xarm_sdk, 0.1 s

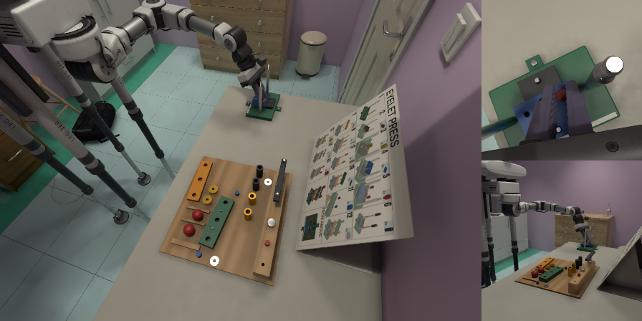R 723 224 77, 49 -15 -86, -29 -96 0, 12. Base. Camera 851 -489 639, -19 56 -81, 97 26 -5
arm.set_servo_cartesian([723.0, 224.0, 76.9, 179.7, -31.0, -16.6])
arm.set_gripper_position(89)
base.move(0.0, 0.0, 0.0)

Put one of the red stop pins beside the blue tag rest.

arm.set_servo_cartesian([722.7, 224.0, 69.4, 179.8, -31.0, -16.6])
arm.set_gripper_position(0)
